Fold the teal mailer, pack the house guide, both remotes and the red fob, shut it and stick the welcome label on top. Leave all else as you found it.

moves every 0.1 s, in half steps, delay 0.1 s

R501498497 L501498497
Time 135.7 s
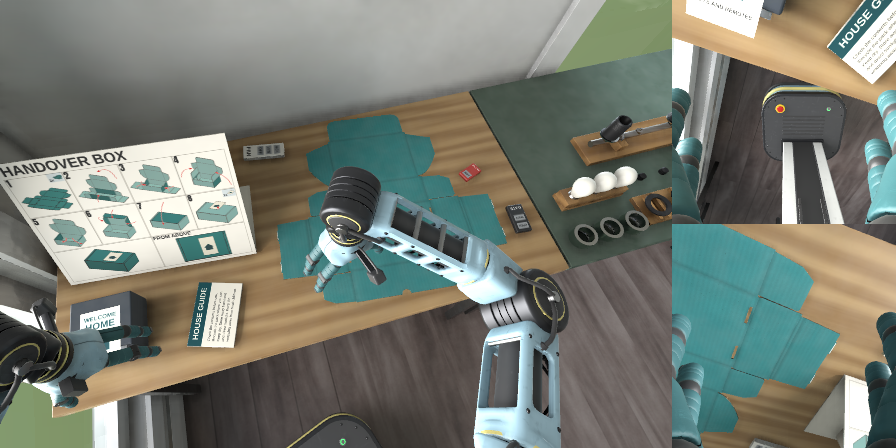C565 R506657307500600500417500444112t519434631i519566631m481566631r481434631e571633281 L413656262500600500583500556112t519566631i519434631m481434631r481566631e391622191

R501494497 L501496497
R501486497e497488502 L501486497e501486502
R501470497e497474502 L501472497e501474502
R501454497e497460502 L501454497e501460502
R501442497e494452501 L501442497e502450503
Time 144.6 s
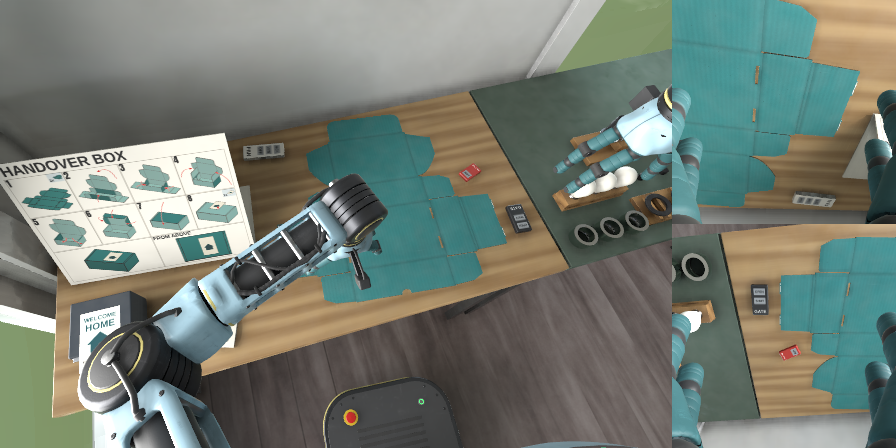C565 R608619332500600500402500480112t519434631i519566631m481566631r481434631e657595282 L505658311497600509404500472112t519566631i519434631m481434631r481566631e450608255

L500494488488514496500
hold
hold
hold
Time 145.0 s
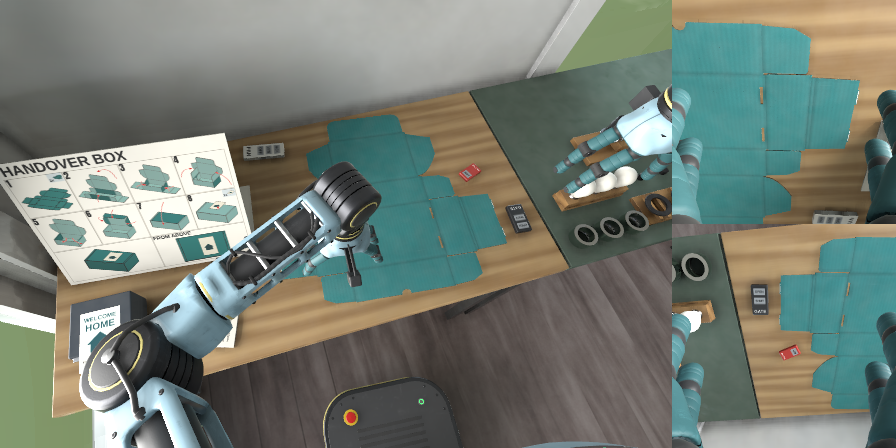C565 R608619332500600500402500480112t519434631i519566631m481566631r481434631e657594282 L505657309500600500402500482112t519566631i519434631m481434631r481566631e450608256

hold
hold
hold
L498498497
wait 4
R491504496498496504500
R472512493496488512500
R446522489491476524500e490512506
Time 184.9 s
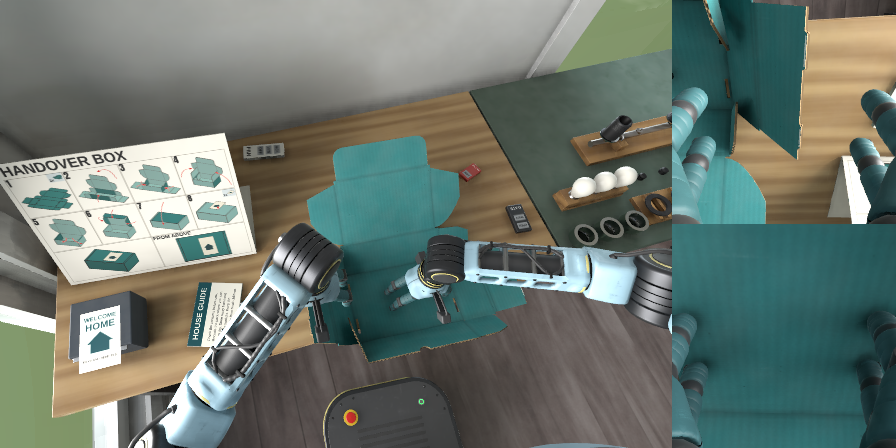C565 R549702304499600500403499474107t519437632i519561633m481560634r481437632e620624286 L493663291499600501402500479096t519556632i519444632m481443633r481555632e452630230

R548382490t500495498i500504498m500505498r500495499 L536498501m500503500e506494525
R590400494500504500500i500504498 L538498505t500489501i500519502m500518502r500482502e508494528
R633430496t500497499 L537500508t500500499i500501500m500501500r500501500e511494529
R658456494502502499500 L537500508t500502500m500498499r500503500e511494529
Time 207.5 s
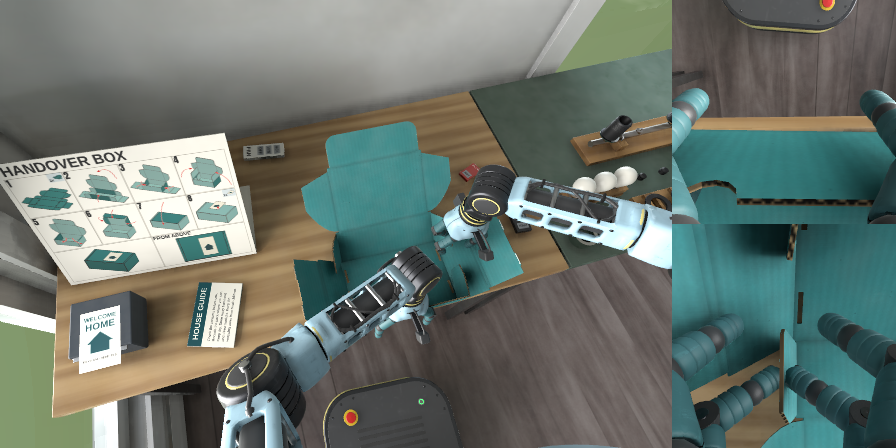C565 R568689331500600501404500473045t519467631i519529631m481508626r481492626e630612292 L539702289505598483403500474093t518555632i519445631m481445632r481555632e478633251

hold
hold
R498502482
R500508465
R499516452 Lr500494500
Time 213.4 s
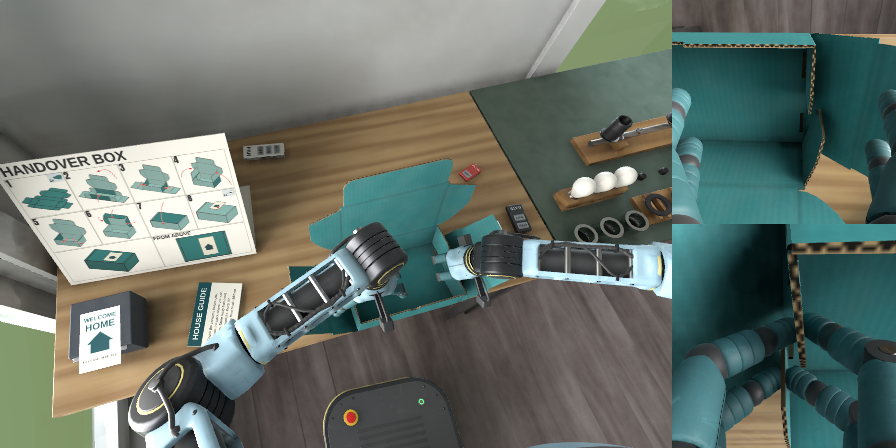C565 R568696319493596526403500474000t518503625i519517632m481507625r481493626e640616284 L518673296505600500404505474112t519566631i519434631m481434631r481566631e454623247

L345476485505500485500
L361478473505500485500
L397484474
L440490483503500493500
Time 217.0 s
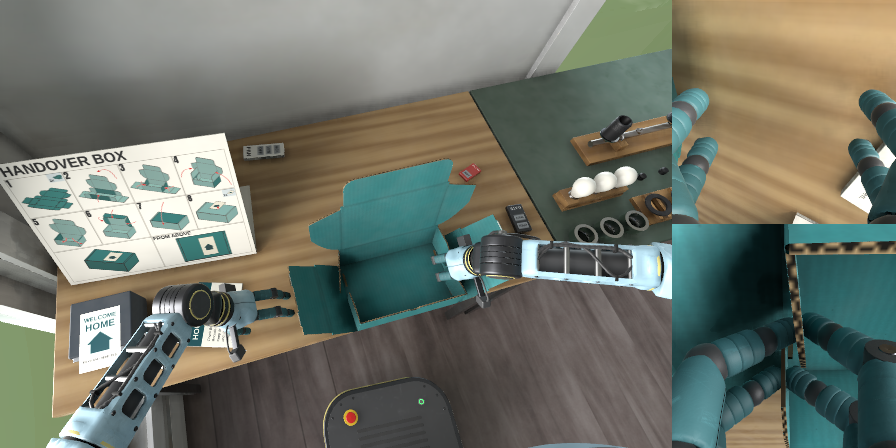C565 R568696319493596526403500474000t518503625i519517632m481507625r481493626e640616284 L466693290542590512414544474093t519555631i519445631m481445632r481554631e433610215

L551476514508500479500t500489500i500512500m500510500r500488500
L552466513507500477500t500490500i500511500m500511500r500495500
L554458511506500480500t500496500i500505500m500504500r500495500
L557456512507500484500t500496500i500504500m500504500r500496500
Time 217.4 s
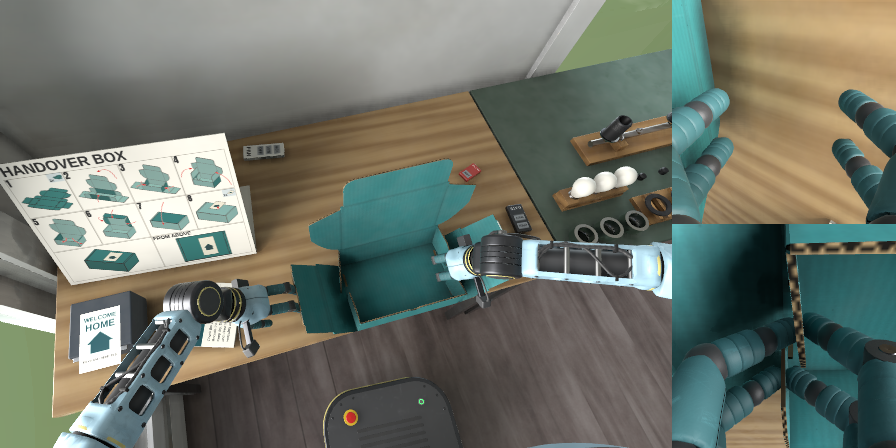C565 R568696319493596526403500474000t518503625i519517632m481507625r481493626e640616284 L475690292550585515418552475067t519542631i519458631m481456632r481542631e433611216

L558456511506498487500i500504500m500503500r500496500
L563462511507498489500t500488498i500518498m500517498r500483498
L565468510507498489500t500479496i500531493m500531494r500470494
L565476510509498488500t500502500i500497500m500499500r500502500
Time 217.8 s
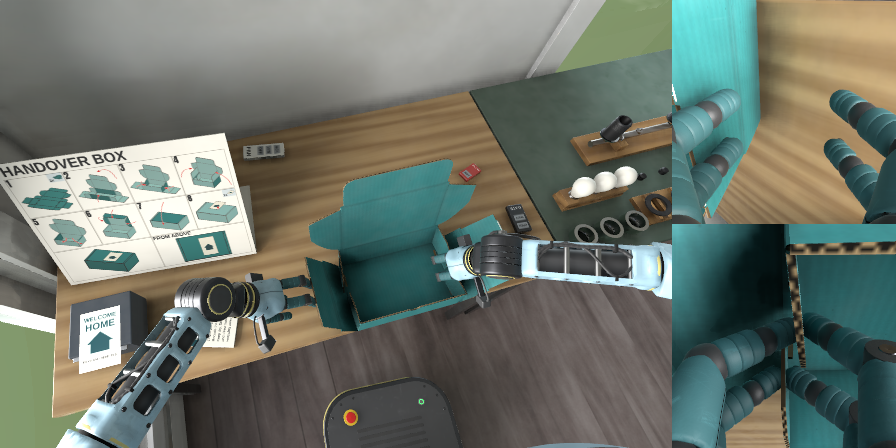C565 R568696319493596526403500474000t518503625i519517632m481507625r481493626e640616284 L484683294556581518423559476055t519536631i519465631m481463631r481536631e433611216

L565480510507496489500
L566484511507496489500
L569488514507498489500i500490501
L572496517506498487500i500494500
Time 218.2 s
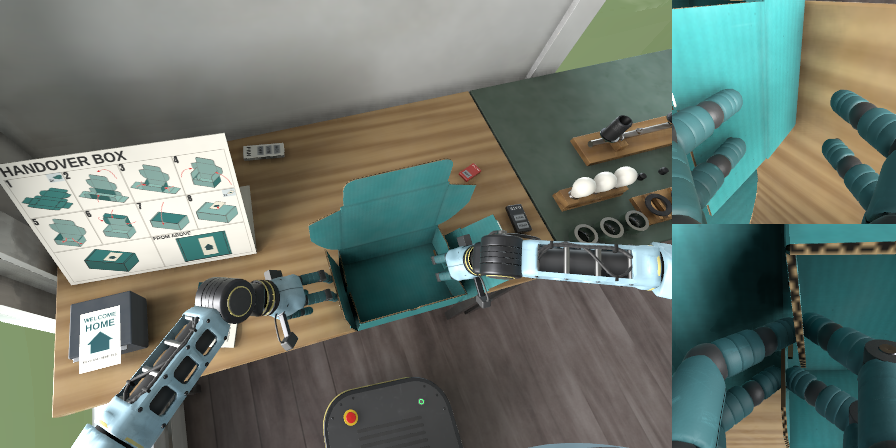C565 R568696319493596526403500474000t518503625i519517632m481507625r481493626e640616284 L495680297561576523428565478056t519537631i519465631m481464631r481536631e435613216

L575504520506500487500i500495500
L571512520504500491500
L565518519i500496500
L558522514
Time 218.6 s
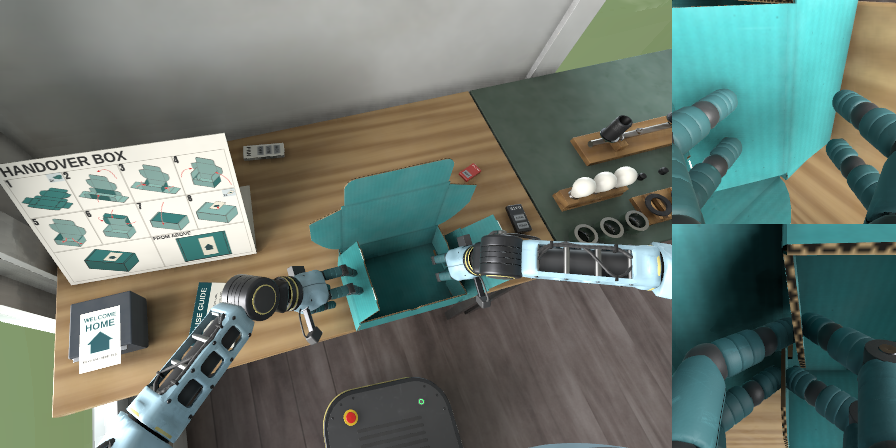C565 R568696319493596526403500474000t518503625i519517632m481507625r481493626e640616284 L507680300566571525432570480058t519538631i519463631m481462631r481538631e439619219

L550524512i500495500
L535518507
L518510503
hold
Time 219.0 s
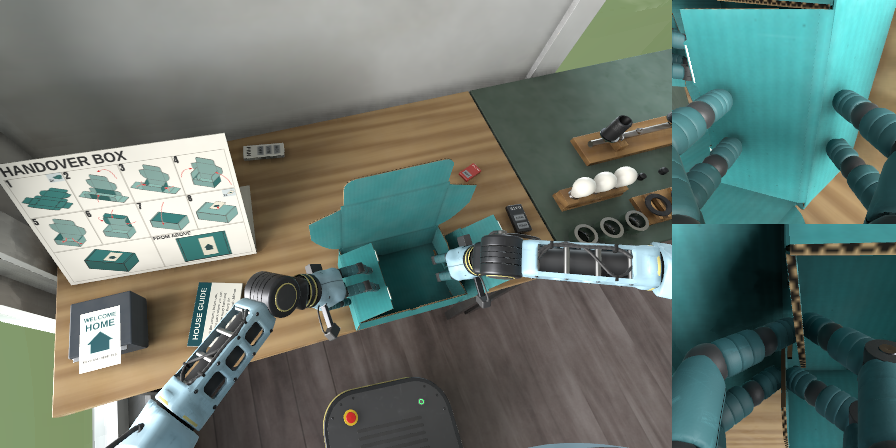C565 R568696319493596526403500474000t518503625i519517632m481507625r481493626e640616284 L514683302566571525432571480061t519538631i519460631m481462631r481538631e443624223

hold
Li500500501
R503504501499500498500t501495503 L504504500499500506500i500505501m500505500r500495500
R503506501493500497500t501492505 L510512501494500518500i500505500
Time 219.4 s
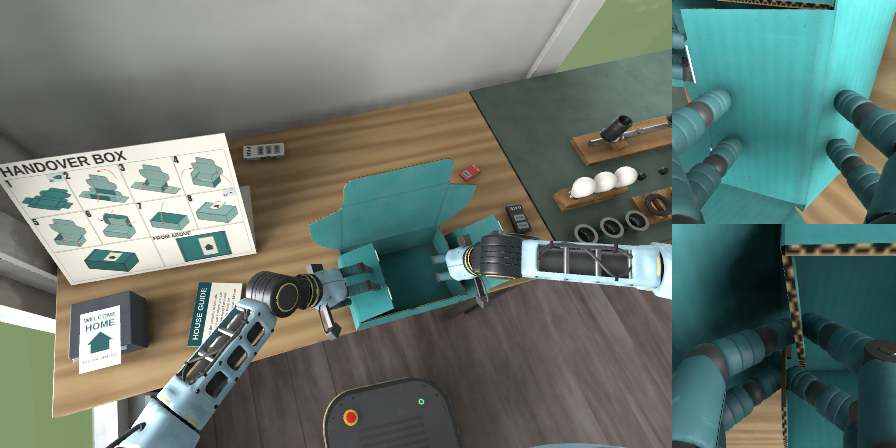C565 R568696319493596526403500474000t518503625i519517632m481507625r481493626e640616284 L514684302566571525432571480063t519538631i519459631m481462631r481538631e443624223

R501510502485500495500t502490505 L513522502489500532500r500495500
R501512502480500494500i500489496 L512530504487500543500m500505500r500501500
R502512503477500493500t501504498i500495498r500514492 L509532504484500547500i500505500
R500512504477500493500t500508497i500499500 L506534506485500549500i500505500
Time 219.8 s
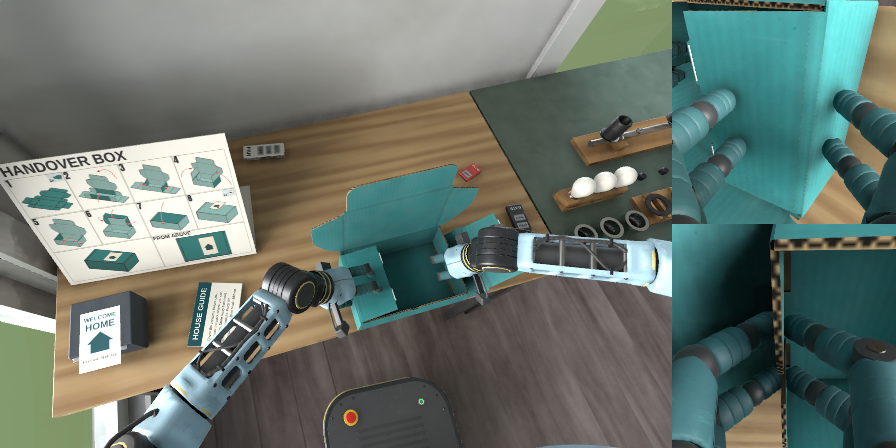C565 R568697318495598521403501474000t520491631i519506629m481507625r481493625e638616285 L515686302557580521424560477060t519538631i519462631m481465631r481535631e445625227

R500512504477500493500 L503534505485500549500i500505500m500505500
R500514504477500493500 L500534504485500549500t500494499i500509499m500509498r500490499
R499514503478500495500 L499532503484500547500
R499512503485500495500 L499534503483500548500t500493499i500507499m500508498r500489499
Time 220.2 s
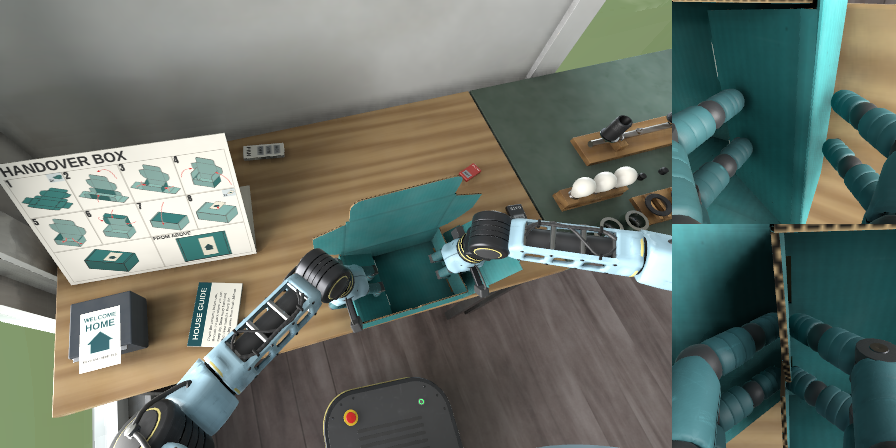C565 R568698319499600507404501474000t519494630i519510631m481507625r481493625e635616287 L516693302531594513410533473050t519535631i519469631m481471631r481533631e451627235

L499530503484500547500t500494500i500506499m500507499r500493499
L499524503485500544500t500496500
L497514502489500535500i500503500
L494508501t500495499i500507499m500508499r500492499
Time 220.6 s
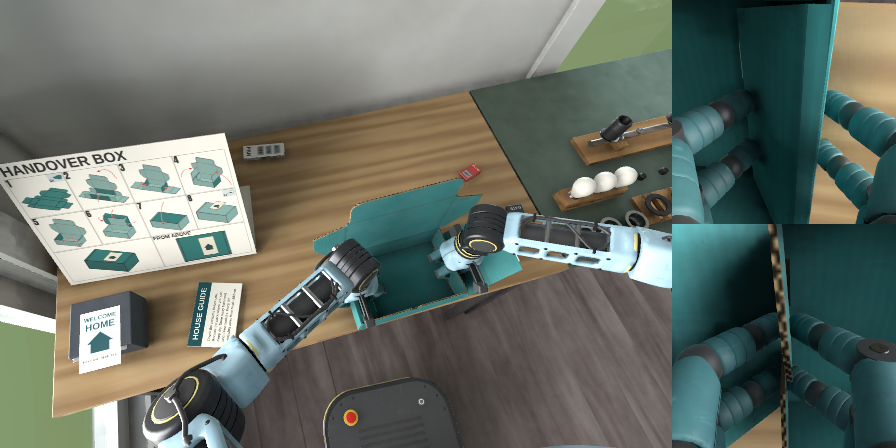C565 R568698319500600503404501474000t519495630i519510631m481507625r481493625e632616288 L515697303509599506405511471038t519529630i519475630m481476629r481526630e459628244

L491504501498500504500t500494499i500507499m500509499r500491499
L487498498503500489500t500494500i500508499m500509499r500491499e478492490
L486494497505500478500t500494499i500508498m500510498r500490498
L486492497507500472500t500494499i500509498m500512497r500489497
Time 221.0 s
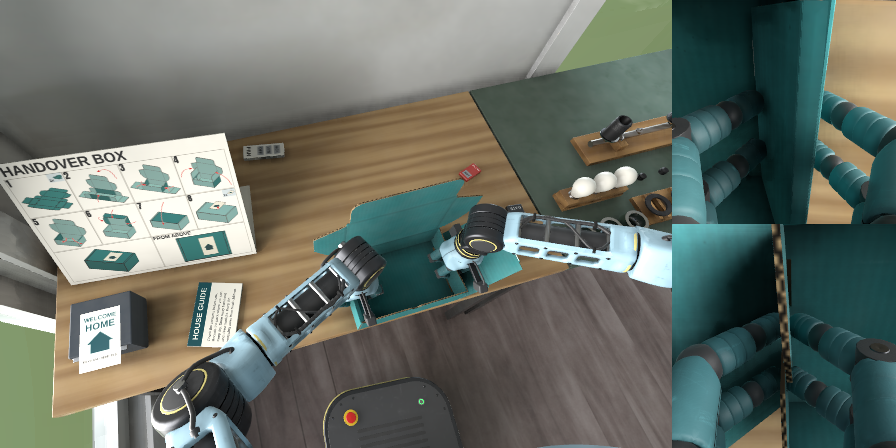C565 R568698319500600503404501474000t519495630i519510631m481507625r481493625e632616288 L513698303504600504404505471025t519522630i519481629m481481630r481520630e461628246

L486492497508500474500t500493499i500510497m500513496r500488497
L489494497506500482500t500494499i500511497m500514495r500488496
Lt500495499i500512496m500516494r500488496
Lt500495499i500514495m500518493r500487496
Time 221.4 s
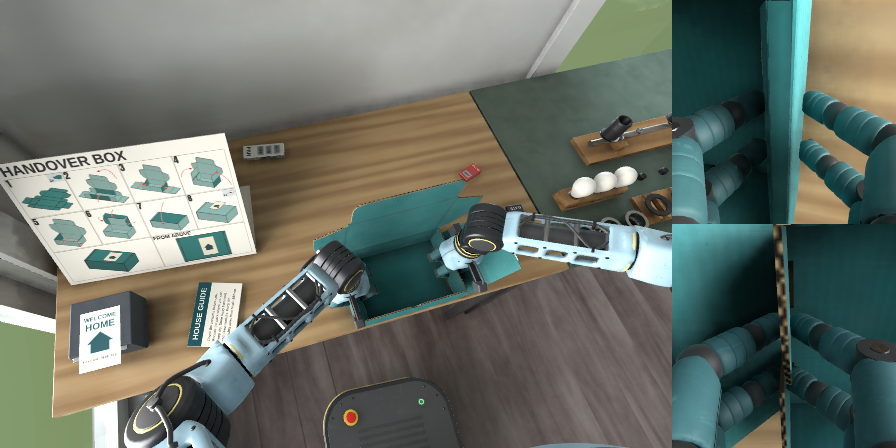C565 R567699319500600503404501474000t519495630i519510631m481507625r481493625e632616288 L512697303516598507406518471019t519517629i519482630m481482630r481517629e455627242

Lt500495498i500516494m500519492r500487495
L499498498t500494498i500517493m500521491r500486495
Lt500493498i500518493m500522491r500484494
L499498498501500497500t500493497i500518492r500483493
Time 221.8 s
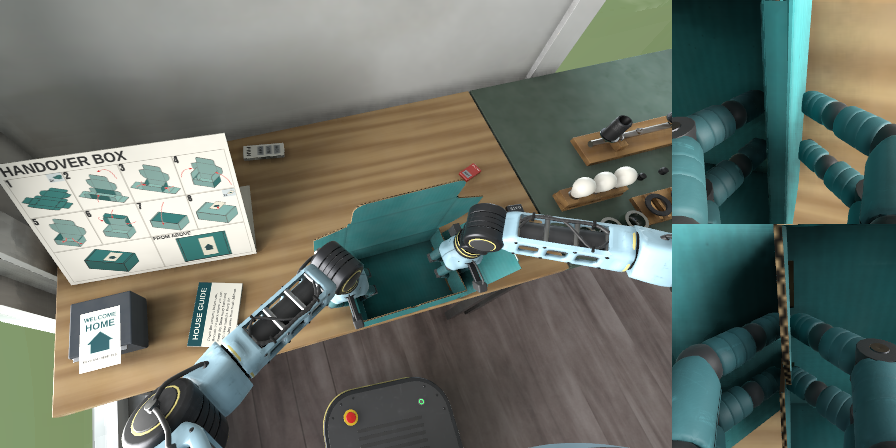C565 R567699319500600503404501473000t519495630i519510631m481507625r481493625e632616288 L512697303517598507406518471018t519517629i519483630m481483630r481516629e455627241

L496502498503502486500t500492497i500519492m500522490r500482493
L496506498508502471500i500518492m500521490r500483493
L496510498512500458500t500496499i500511495m500515493r500488496
L496510498513500452500t500499500i500506498m500509496r500493498
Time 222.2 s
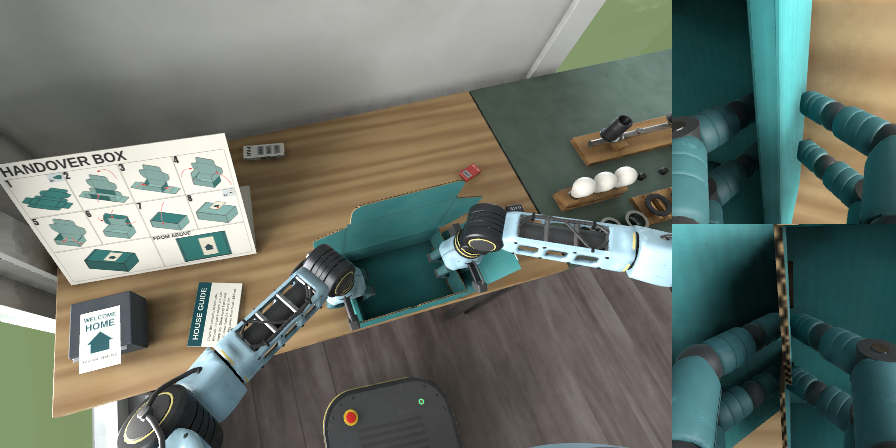C565 R567699319500600503404501473000t519495630i519510631m481507625r481493625e632616288 L512698302525596509408527472012t519515628i519487629m481487629r481515629e453627239

L497514499513500459500t500502501i500501499m500505498r500496499
L497522499509500473500t500503501i500499500m500503499r500499500
L500530500507500484500t500503501m500503499r500501501
L502536499504500491500i500499500m500502499r500502502
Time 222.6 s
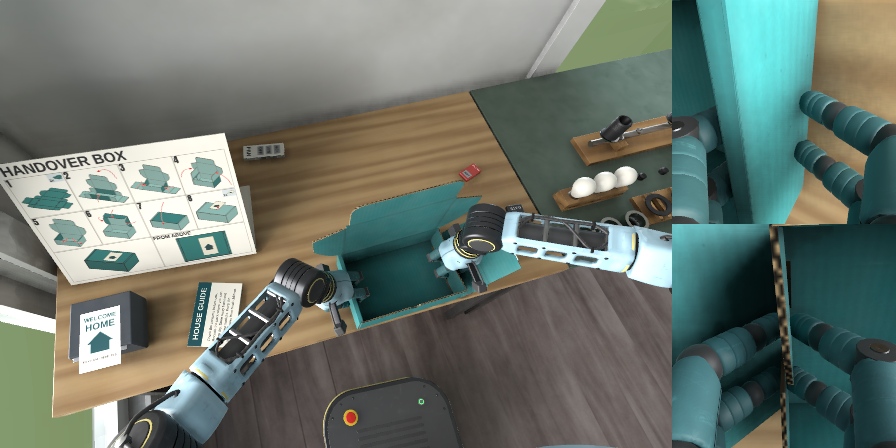C565 R567699319500600503404501474000t519495630i519510631m481507625r481493625e632616288 L511699302544589515415546475016t519517629i519485629m481486629r481515628e449627233

L502528499t500502501m500502499r500500501
L502518499500500496500i500499500m500502499
Lt500503501
Lm500502499r500499500
